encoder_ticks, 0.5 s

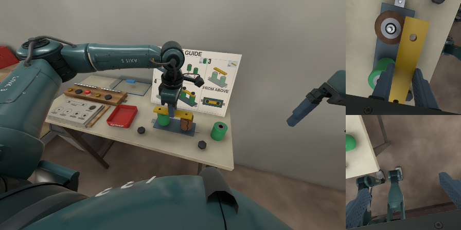R joints 119 63 -96 116 -69 102 -125, 373 -267 247, -1 0 -100, 0 -100 0, 110. L joints 97 35 -93 106 -85 89 -19, 436 116 136, 1 -1 -100, -100 -1 -1, 29. Torso joints 389. Base. Head 16 46. Camera 107 22 468, 67 19 -72, 27 -96 0
3398,2761,954,3371,1261,3205,626,110,3149,2451,991,3250,1084,3060,1826,29,389,0,0,2048,2229,2572

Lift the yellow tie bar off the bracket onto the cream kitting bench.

3398,2761,954,3371,1260,3205,626,110,3090,2492,927,3426,989,2986,1965,0,390,0,0,2048,2228,2571
